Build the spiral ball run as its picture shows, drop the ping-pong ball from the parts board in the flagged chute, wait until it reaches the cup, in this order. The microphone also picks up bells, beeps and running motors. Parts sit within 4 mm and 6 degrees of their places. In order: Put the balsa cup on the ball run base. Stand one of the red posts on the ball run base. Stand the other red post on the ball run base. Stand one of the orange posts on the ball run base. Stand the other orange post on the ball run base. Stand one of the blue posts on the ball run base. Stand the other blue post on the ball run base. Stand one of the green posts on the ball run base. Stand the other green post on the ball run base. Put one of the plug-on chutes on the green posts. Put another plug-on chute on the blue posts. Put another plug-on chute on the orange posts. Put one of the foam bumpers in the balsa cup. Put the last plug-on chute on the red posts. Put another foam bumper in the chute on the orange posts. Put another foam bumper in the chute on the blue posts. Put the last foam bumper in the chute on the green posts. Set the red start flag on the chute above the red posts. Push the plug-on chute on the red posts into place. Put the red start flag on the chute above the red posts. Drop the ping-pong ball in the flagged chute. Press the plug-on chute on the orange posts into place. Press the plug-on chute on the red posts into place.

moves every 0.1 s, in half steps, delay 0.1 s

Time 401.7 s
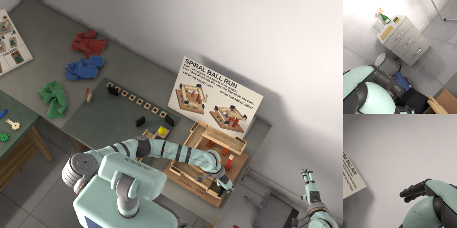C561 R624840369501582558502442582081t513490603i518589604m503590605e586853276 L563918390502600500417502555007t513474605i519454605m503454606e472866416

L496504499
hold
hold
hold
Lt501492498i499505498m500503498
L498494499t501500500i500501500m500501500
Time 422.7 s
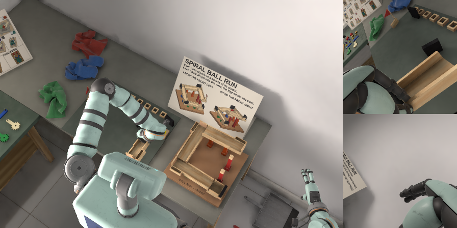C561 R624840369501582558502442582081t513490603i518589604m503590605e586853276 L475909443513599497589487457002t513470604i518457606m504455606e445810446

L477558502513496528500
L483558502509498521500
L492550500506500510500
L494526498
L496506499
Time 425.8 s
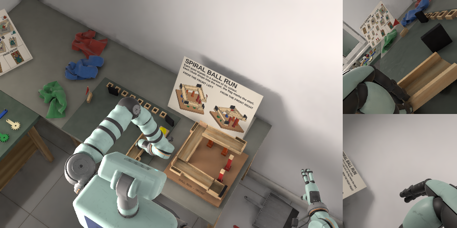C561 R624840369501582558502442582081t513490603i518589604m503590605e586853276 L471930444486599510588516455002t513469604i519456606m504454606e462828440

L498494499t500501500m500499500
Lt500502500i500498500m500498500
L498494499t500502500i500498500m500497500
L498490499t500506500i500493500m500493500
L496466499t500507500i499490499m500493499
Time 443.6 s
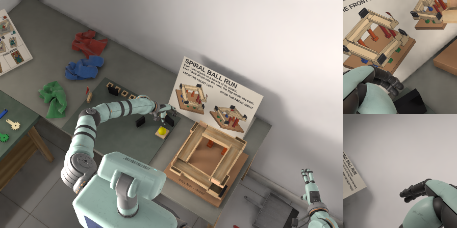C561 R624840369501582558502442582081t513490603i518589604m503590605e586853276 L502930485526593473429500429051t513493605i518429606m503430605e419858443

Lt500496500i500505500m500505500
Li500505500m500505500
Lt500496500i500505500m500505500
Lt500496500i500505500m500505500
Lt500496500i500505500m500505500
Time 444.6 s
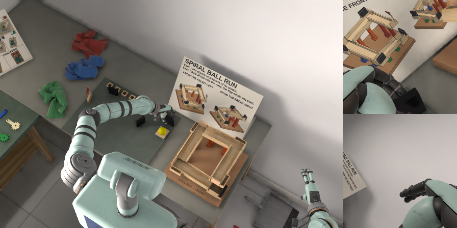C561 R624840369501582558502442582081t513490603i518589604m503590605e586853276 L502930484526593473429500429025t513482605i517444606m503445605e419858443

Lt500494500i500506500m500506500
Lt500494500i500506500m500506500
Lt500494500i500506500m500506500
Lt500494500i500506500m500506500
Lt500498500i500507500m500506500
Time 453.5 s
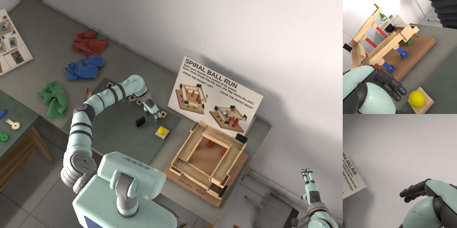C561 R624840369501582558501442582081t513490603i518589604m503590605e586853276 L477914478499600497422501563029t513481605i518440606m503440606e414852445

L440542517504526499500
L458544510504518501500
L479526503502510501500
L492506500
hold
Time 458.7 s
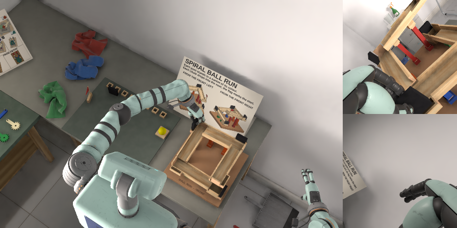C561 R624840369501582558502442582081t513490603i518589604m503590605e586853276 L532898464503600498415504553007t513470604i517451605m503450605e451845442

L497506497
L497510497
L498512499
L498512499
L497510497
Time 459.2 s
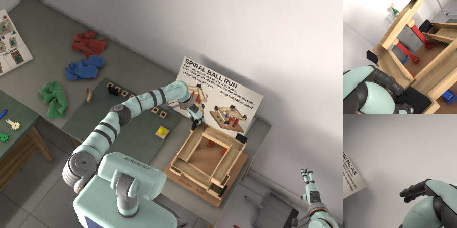C561 R624840369501582558502442582081t513490603i518589604m503590605e586853276 L532901464503600497415504553007t513470604i517451605m503450605e452847441

L497508497
hold
hold
L499498498
hold
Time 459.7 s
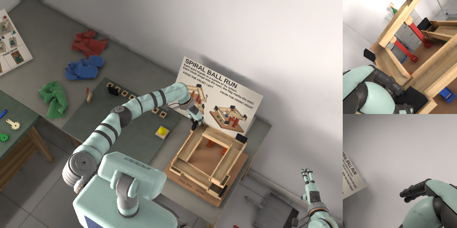C561 R624840369501582558501442582081t513490603i518589604m503590605e586853276 L532903464503600497415504553007t513470604i517451605m503450605e453848441

Lt501490497i500507498m500504499
L496496499t500497499i500503499m500501499
L496494499t500501500i500499500m500499500
L496494499t500501500i500499500
L496494499t500501500i500498500m500498500
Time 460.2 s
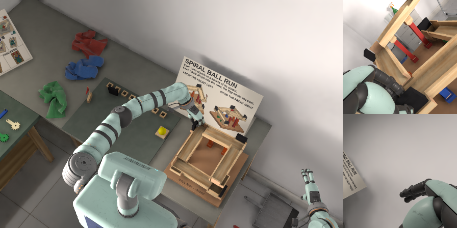C561 R624840369501582558502442582081t513490603i518589604m503590605e586853276 L532903464503600498415504553011t513472605i518449606m503449605e453847441

L496492499t500502500i500497500m500497500
L496488499t500506500i500494500m500494500
L492464500500498500500t500509500i500492500m500493500
L484442506500494500500t500507500
L457450522500482500500
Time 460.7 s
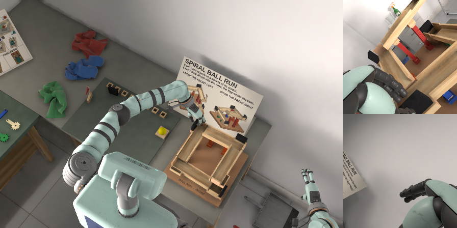C561 R624840369501582558502442582081t513490603i518589604m503590605e586853276 L531896465503600498414504551025t512479605i518442606m503442605e449844443

L433472536500470500500
L421492541498466499500e414490519
L420504543498466499500
L422512544499466502500
L423512542499466502500
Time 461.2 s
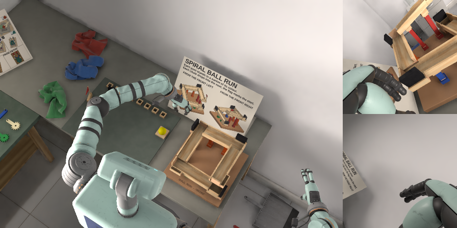C561 R624840369501582558501442582081t513490603i518589604m503590605e586853276 L511894477503600499402503521028t512481605i518440606m503441605e426842448

L423514542500466500500
L423516542500464500500
L423518542500464500500
L423518542500466500500e450492493
L423518542499466502500
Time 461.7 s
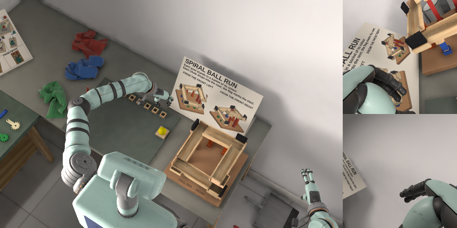C561 R624840369501582558501442582081t513490603i518589604m503590605e586853276 L490899490503600500401503487028t512481605i518440606m503441605e408841447

L423518542499466502500
L422516544502464501500
L422518544502464501500
L425518542499466502500
L425518542499466502500
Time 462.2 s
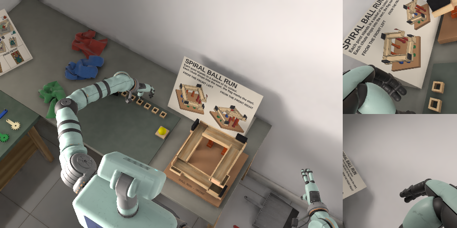C561 R624840369501582558501442582081t513490603i518589604m503590605e586853276 L470905502502600500411502455028t512481605i518440606m503441605e397840444

L423516542500464500500
L423518542500466500500
L423518542501466502500e492498498
L425520542501464502500e496498499
L424520544499464502500e502508499
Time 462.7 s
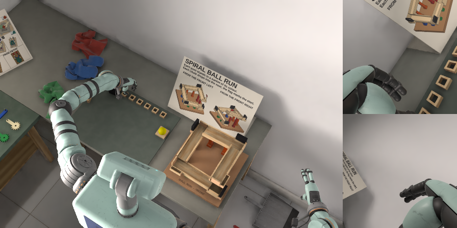C561 R624840369501582558501442582081t513490603i518589604m503590605e586853276 L449911515501600500431501428028t512481605i518440606m503441605e393840443

L425524542499466502500e506514500
L425528540502466501500e514518504
L430532540502466501500e520528501
L444538531499474502500e531536502
L461542521499482502500e538540504
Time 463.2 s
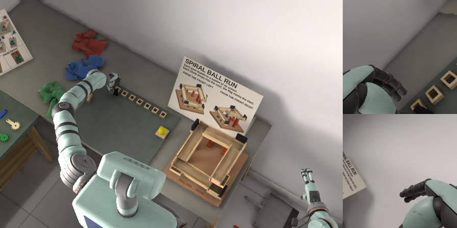C561 R624840369501582558501442582081t513490603i518589604m503590605e586853276 L430920526500600499456500410028t512481605i518440606m503441605e397846443

L480524511
hold
hold
hold
L501498498
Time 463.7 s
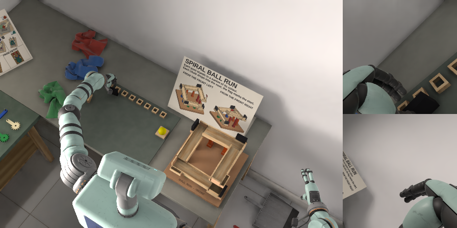C561 R624840369501582558501442582081t513490603i518589604m503590605e586853276 L427923528500600500459500409028t512481605i518440606m503441605e400849443

L501498498
L501498496
hold
hold
hold
L501506498500498500500t500493500i500506500m500505500
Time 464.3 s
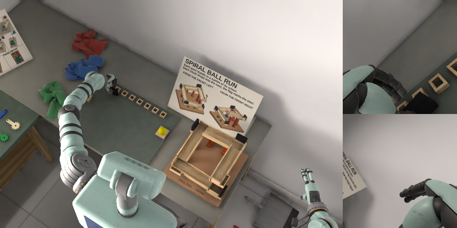C561 R624840369501582558501442582081t513490603i518589604m503590605e586853276 L427924528500600500459500409028t512481605i518440606m503441605e400850443

L501516498
L501520498i500506500m500505500
L501522498t500495500i500506500m500505500
L499518498t500495500i500506500m500505500
L499510498t500495500i500506500m500505500
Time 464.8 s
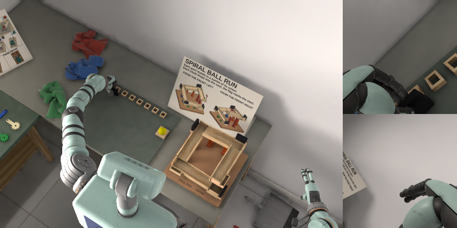C561 R624840369501582558501442582081t513490603i518589604m503590605e586853276 L428929528500600499460500408013t512473605i518448606m503447605e405854442

Lt500495500i500507500m500505500
Lt500498499i500503499m500501500
L499500498t501493498i500505498m500501499
Lt502487495i499508496m500502498
Lt502484494i499509496m500504498
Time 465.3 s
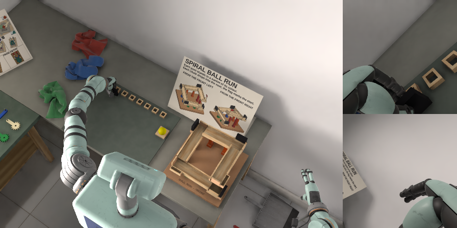C561 R624840369501582558501442582081t513490603i518589604m503590605e586853276 L428930528500600500460500408009t512472605i518451606m503450605e406855442

L501492498i499510496
L501462498
L503430495t501486495
L511412480
L522412464e441412495
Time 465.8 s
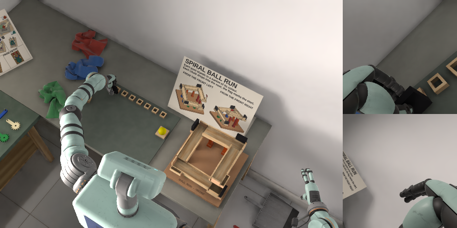C561 R624840370501582558501442582081t513490603i518589604m503590605e586853276 L429921527500600500460500408007t512470604i518451606m503450605e395844443

L538436442500502500500
L551462422
L559478416498504499500
L560486414
L560488412499504498500
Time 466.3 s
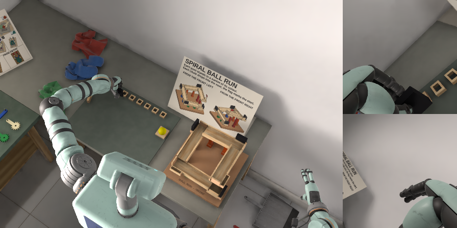C561 R624840369501582558501442582081t513490603i518589604m503590605e586853276 L441908509499600501458500409007t512470604i518451606m503450605e385830440

L562488413
L562488415498504499500
L562488415
L560488414498504499500
L561488417
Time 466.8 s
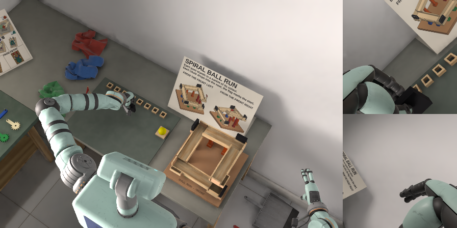C561 R624840369501582558501442582081t513490603i518589604m503590605e586853276 L458906485500600501456500410007t512470604i518451606m503450605e384831439

L561488417500504500500
L559488416500504500500
L559488416e539516518
L559488416498504499500
L559488416
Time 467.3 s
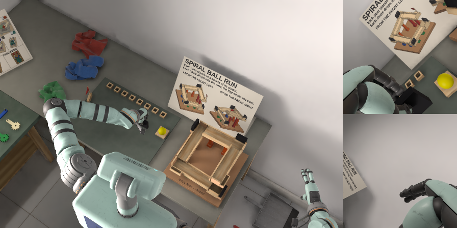C561 R624840369501582558501442582081t513490603i518589604m503590605e586853276 L475903462500600501453501412007t512470604i518451606m503450605e393836443

L559488416500502500500
L561486417500504500500
L559488416t502487496m501505498
L559488418500504500500e588526511
L559488418500504500500e595522506
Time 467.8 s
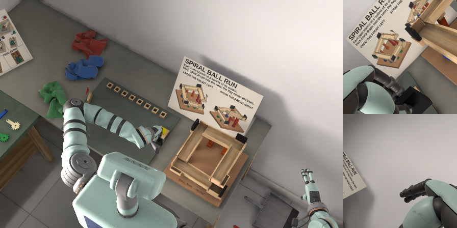C561 R624840369501582558502442582081t513490603i518589604m503590605e586853276 L491900438500600500451500413007t512470604i518451606m504450605e414845447

L559488416e599524499
L557490418500504500500e601522491
L553500423
L544514435498502499500
L525532459
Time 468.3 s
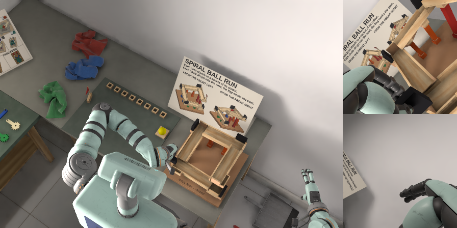C561 R624840369501582558502442582081t513490603i518589604m503590605e586853276 L507899416500600501448501415007t512470604i518451606m504450605e440852444

L508542484
L499526496
L496506499
hold
L498498499
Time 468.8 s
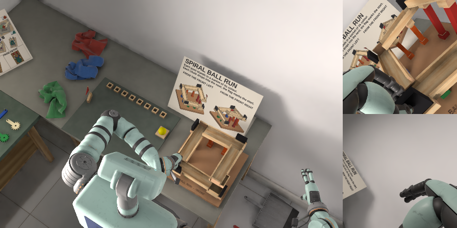C561 R624840369501582558501442582081t513490603i518589604m503590605e586853276 L510906413500600500448500415007t512470605i518451606m504450605e441856442

hold
hold
L496496501
L494496500
hold
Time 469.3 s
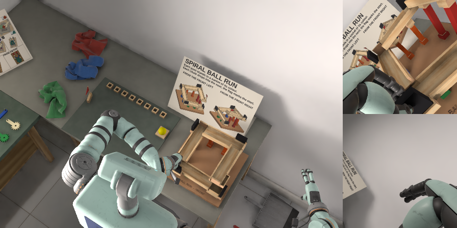C561 R624840369501582558502442582081t513490603i518589604m503590605e586853276 L510906413500600500448500415007t512470605i518451606m504450605e441856442

hold
L498498499
hold
L498498501502500499500
L499500502505498497500
L499500502505496497500
L498502501
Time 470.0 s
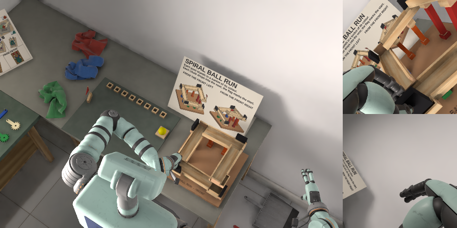C561 R624840369501582558502442582081t513490603i518589604m503590605e586853276 L510907413501600502449502414007t512470605i518451606m504450605e441857441

L498504499
L498508499
L498510499
L498512499
L496512499
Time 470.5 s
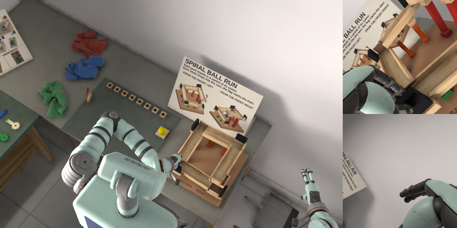C561 R624840369501582558502442582081t513490603i518589604m503590605e586853276 L510909414502600503449503414007t512471605i518451605m504450605e441859441

L498512499
L498508499
hold
hold
Lt503486495
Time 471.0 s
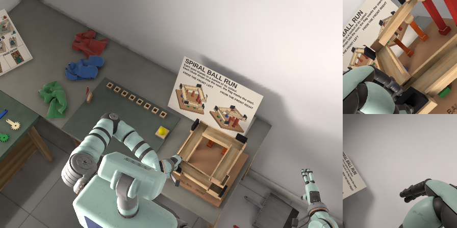C561 R624840369501582558502442582081t513490603i518589604m503590605e586853276 L510912414501600503449503414008t512471605i518451605m504450605e440860440

hold
Lt501493498i500505499m500503499
L498496499t499500500i500501500m500499500
L498494499t499501500i500499500
L498494499t500502500i500498500m500498500
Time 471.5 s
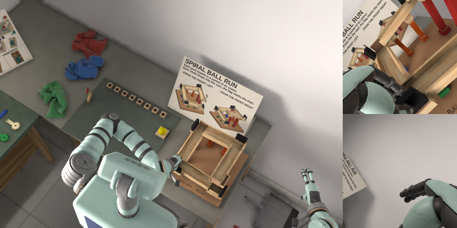C561 R624840369501582558502442582081t513490603i518589604m503590605e586853276 L510912414501600503449503414009t512472605i518450606m504449605e440860440

L498494499t500502500i500498500m500498500
L498494499t500502500i500497500m500497500
L493476502t500506500i500493500m500494500
L488446505500496500500e501470513
L474440522500488500500e489460520
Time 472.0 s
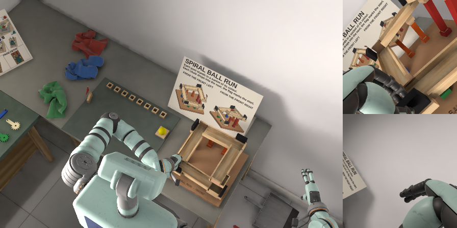C561 R624840369501582558502442582081t513490603i518589604m503590605e586853276 L509908414502600503450503414019t512476605i518445606m504445605e440856442

L447452546500476500500
L428470562499466502500
L422486569499462502500
L420494570500462500500
L420498570500464500500
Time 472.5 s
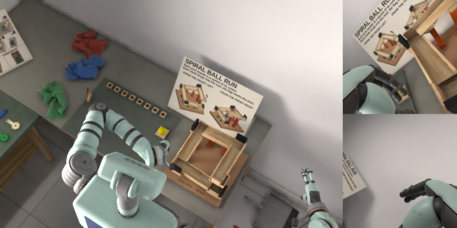C561 R624840369501582558501442582081t513490603i518589604m503590605e586853276 L494899429501600502475503403024t512479605i518442606m504442605e423848447

L422502569499464502500
L422504569499462502500
L420504568500462500500
L420504568502464501500
L422504569501464502500
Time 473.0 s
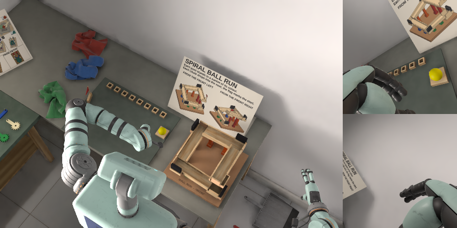C561 R624840369501582558502442582081t513490603i518589604m503590605e586853276 L472900449500600502510501400024t512479605i518442606m504442605e403841446

L422504569500462500500
L422504569500464500500
L423504567500464500500
L423504567500464500500
L420504568500464500500
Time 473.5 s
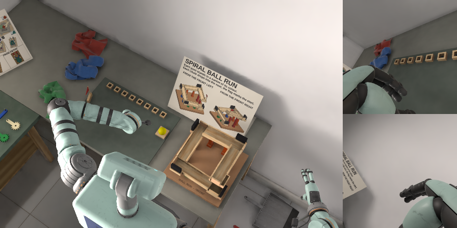C561 R624840369501582558501442582081t513490603i518589604m503590605e586853276 L451902468500600501544501410024t512479605i518442606m504442605e390836442

L422502569502464501500
L423504567502464501500
L423504567500464500500
L423502567500464500500
L423504567502464501500
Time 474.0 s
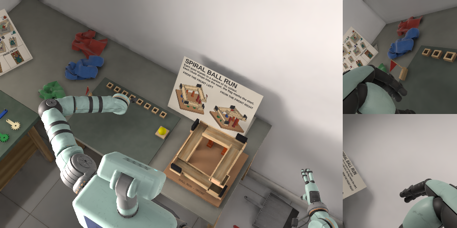C561 R624840369501582558501442582081t513490603i518589604m503590605e586853276 L430904488500600500572500431024t512479605i518442606m504442605e385833440

L423506567502464501500
L425506567502464501500
L425506567502464501500
L425510567502464501500
L427516566502466501500
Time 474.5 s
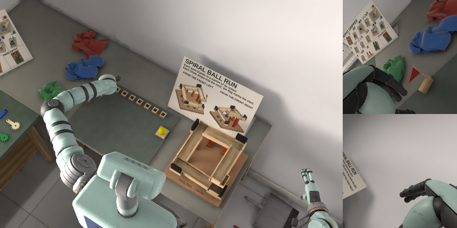C561 R624840369501582558501442582081t513490603i518589604m503590605e586853276 L409906508500600500592500460024t512479605i518442606m504442605e390837442

L438524556502470501500
L454534540502478501500
L474530522502488501500
L490514508
hold
